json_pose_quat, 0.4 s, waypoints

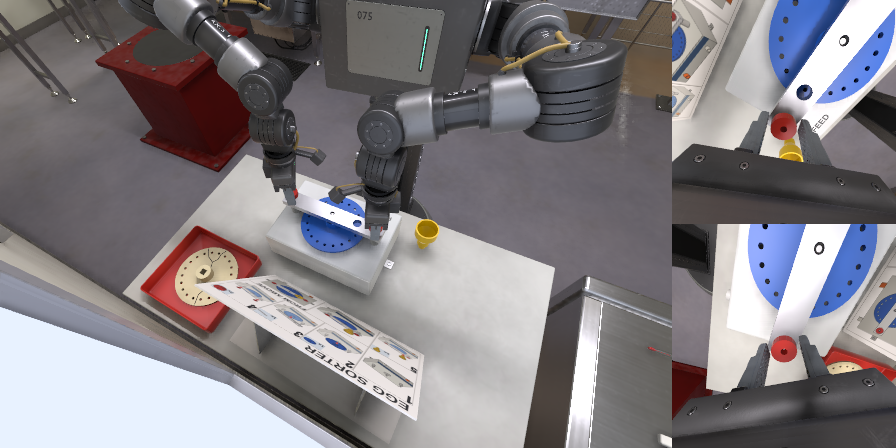R 456 -144 165, 0 0 -100, 90 43 0, 42. L 480 84 163, 0 0 -100, -97 -26 0, 42. Base. Camera 867 177 787, -49 -24 -84, -36 93 -6
{"right": {"position": [0.456, -0.144, 0.165], "rotation": [0.002, 0.533, 0.846, 0.001], "gripper": 0.042}, "left": {"position": [0.480, 0.084, 0.163], "rotation": [0.000, -0.792, 0.610, -0.002], "gripper": 0.042}, "base": [0.000, 0.000, 0.000]}

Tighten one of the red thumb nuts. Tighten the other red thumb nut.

{"right": {"position": [0.455, -0.145, 0.164], "rotation": [0.002, 0.174, 0.985, 0.001], "gripper": 0.025}, "left": {"rotation": [0.001, -0.963, 0.269, -0.002], "gripper": 0.024}}
